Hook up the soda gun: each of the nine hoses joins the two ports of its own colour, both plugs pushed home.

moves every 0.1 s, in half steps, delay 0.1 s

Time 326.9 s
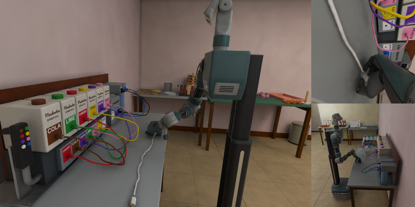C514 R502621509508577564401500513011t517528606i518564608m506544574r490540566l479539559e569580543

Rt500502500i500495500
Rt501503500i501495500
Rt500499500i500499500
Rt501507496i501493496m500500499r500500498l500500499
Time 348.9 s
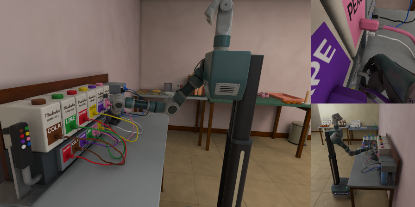C514 R423606508444581482519534592003t514534606i518558608m507545563r490543556l478542550e525569508

hold
R493494498t505517491i504482489m500500501l500499501
R504496500t502503501i501497499m500499505r500498503
R506496500t501483508i497517505m500498508r500498505l501497505
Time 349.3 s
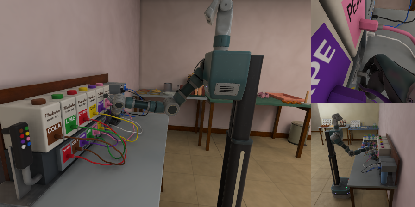C514 R423606508443580482518534592004t515533607i518559609m507544566r490541557l478541551e527570509

R506494498t498478508i497524506m500500506r500498509l501498508
R518486495t498478504i497525504m500500506r500499508e505502519
R535476495t500484500i499511501m500500504r500500506e512506532
R551464493t502490498i500502500e525516527
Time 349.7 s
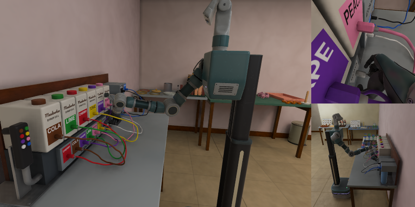C514 R427603507443580482518534592039t513510613i515584614m507544573r490540566l479539559e529572512

R561454487501502502500e532522516
R567450485501502504500t502498499r500500499
R567452485500500506500t501502500r500500499
R568454487501500508500t500505501
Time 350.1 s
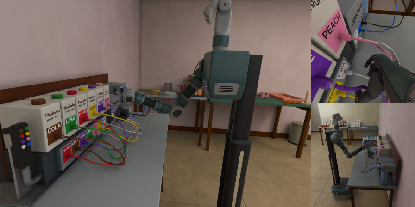C514 R440593505440578482518534592043t516505612i515583614m507544574r490540566l479539559e537577515

R567452489502500510500t500505501
R559446492502500516500
R554440496502500523500e536514521
R549436500503500525500e532510526
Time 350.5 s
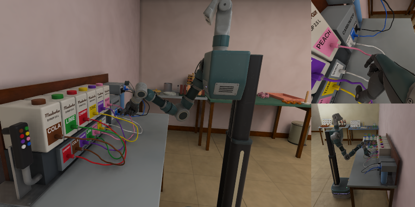C514 R453581504431571483513535593038t516510613i515583614m507544574r490540566l479539559e546582518

R545434504504500526500
R545434504504500526500
R542436503504500526500
R537444503503500525500e521504520
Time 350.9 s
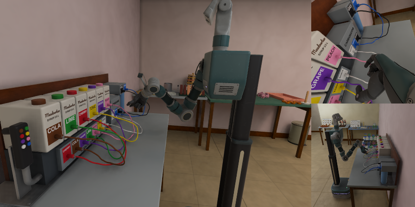C514 R462566505419556485506535594038t516510613i515583614m507544574r490540566l479539559e553583522

R530454501503500520500e517502517
R522466500501500515500e515502505
R515476499502500510500e512506493
R508488499
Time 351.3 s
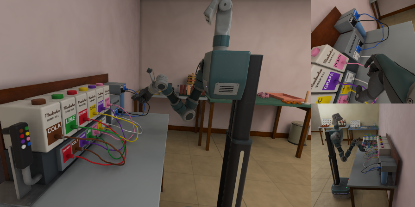C514 R467558506413546485502534594038t516510613i515583614m507544574r490540566l479539559e556584524

R504496499
hold
hold
hold
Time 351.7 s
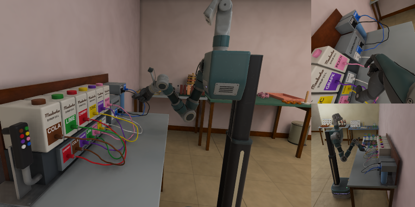C514 R467558506413546486502534594038t516510613i515583614m507544574r490540566l479539559e556584524

hold
hold
hold
hold
